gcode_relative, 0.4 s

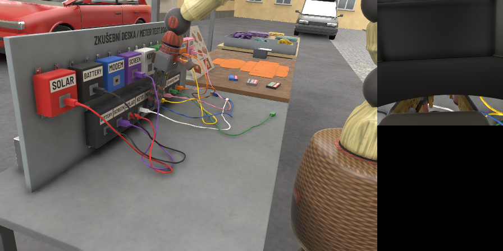R 692 -171 92, 21 -6 -98, -29 -96 0, 15. Base. Camera 539 814 435, 3 -92 -39, -99 -7 8

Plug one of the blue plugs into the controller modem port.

G91 G1 X-0.4 Y-0.1 Z0.3 A0.0 B0.0 C0.0 S40.0
